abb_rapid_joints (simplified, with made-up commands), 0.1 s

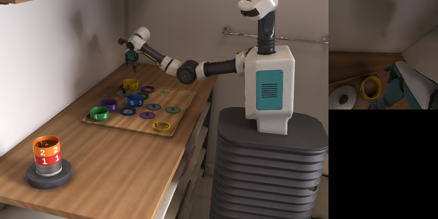R joints 73 14 51 -17 -87 37, 689 -444 931, 0 0 -100, 61 -79 0, 67, tips 15 -9 124, 15 103 125, 6 43 74, -10 40 66, -21 39 60. Torso joints 227. Base. Camera 184 1349 1543, 16 -89 -42, -98 -19 4
MoveAbsJ [72.8,14.1,51.3,-17.3,-87.3,37.2], v10, fine, tool0;
g_MoveTo 67.3;
Set_thumb [14.8,-9.1,123.6];
Set_index [14.9,103.1,124.6];
Set_middle [6.4,43.4,73.8];
Set_ring [-9.8,39.9,66.2];
Set_little [-21.1,38.8,59.6];
Set_torso [226.7];
Set_base [0.0,0.0,0.0];

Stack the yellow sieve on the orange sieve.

MoveAbsJ [69.0,15.8,52.2,-12.9,-82.9,33.4], v300, fine, tool0;
Set_thumb [14.7,-9.8,124.4];
Set_index [14.9,103.3,124.5];
Set_middle [6.4,43.4,73.9];
Set_ring [-9.8,39.9,66.4];
Set_little [-20.9,38.8,59.6];
Set_base [0.0,0.2,0.0];
